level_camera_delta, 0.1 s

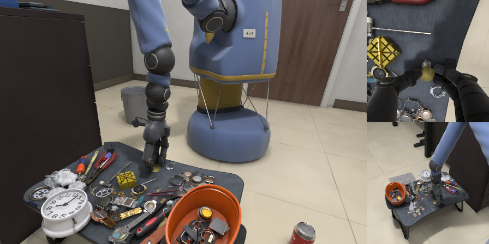R -92 437 619, -7 100 1, 33 2 95, 25, tips 0 -25 177, 15 23 178, -15 23 178. Camera 717, 1 40 91, 100 -3 0

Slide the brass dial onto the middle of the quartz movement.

R500500500500500500498t500503500i500498500m500498500
